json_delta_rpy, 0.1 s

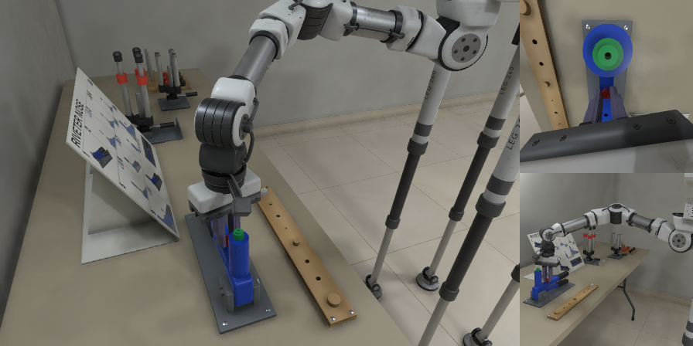R 803 249 853, 0 0 -100, 93 37 0, 15. Base. Camera 856 709 1293, -20 -81 -55, -97 22 2

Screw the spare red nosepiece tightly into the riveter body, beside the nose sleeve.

{"arm": {"rotation": {"roll": 0.0, "pitch": -0.2, "yaw": -1.5}, "grip": 0.27}}
